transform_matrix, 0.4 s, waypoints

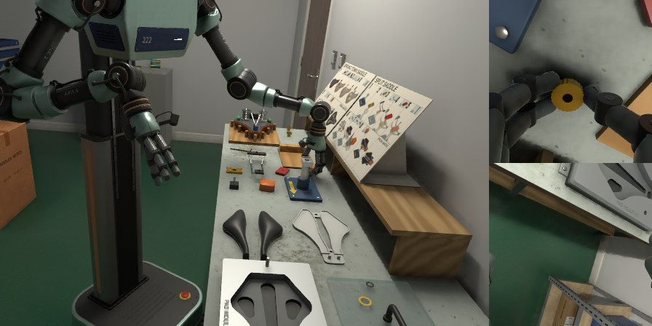R 380 -300 208, 55 -11 -83, 68 -51 52, 126, tips 0 -75 146, 12 74 147, -12 74 147. L 514 418 21, 0 0 -100, -86 51 0, 19, tips 0 18 145, 12 -17 146, -12 -19 147. Base. Camera 871 -879 557, -42 83 -38, 87 48 9
right matrix: 0.478 0.682 0.553 0.380 0.852 -0.512 -0.106 -0.300 0.211 0.522 -0.826 0.208; gripper: 0.126; thumb: 0.000 -0.075 0.146; index: 0.012 0.074 0.147; middle: -0.012 0.074 0.147
left matrix: -0.508 -0.861 -0.001 0.514 -0.861 0.508 0.002 0.418 -0.001 0.002 -1.000 0.021; gripper: 0.019; thumb: 0.000 0.018 0.145; index: 0.012 -0.017 0.146; middle: -0.012 -0.019 0.147
base: 0.000 0.000 0.000

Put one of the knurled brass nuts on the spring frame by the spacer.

right matrix: 0.478 0.682 0.553 0.379 0.853 -0.511 -0.107 -0.300 0.210 0.523 -0.826 0.208
left matrix: -0.485 -0.874 0.010 0.514 -0.874 0.485 0.005 0.419 -0.009 -0.007 -1.000 0.044; gripper: 0.004; thumb: 0.000 0.005 0.141; index: 0.012 -0.007 0.143; middle: -0.012 -0.008 0.143
